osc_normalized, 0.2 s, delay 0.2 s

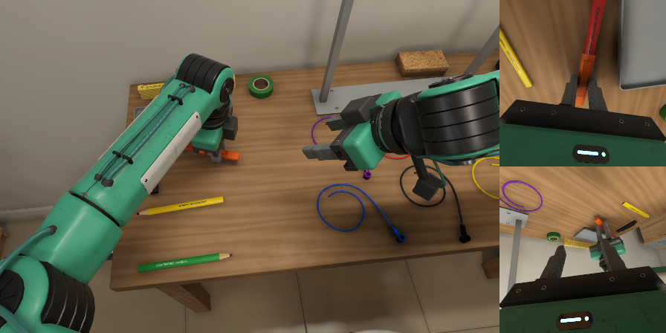R 551 194 179, 46 46 -76, -70 71 0, 59. L 642 375 28, 1 1 -100, 94 -33 0, 18. Camera 264 332 617, 49 -3 -87, -10 -99 -2

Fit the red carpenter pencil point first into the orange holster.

[0.000, 0.000, 0.000, 0.000, 0.000, 0.000, -0.08, -0.003, 0.005, -0.018, 0.000, 0.000, 0.000, 1.00]
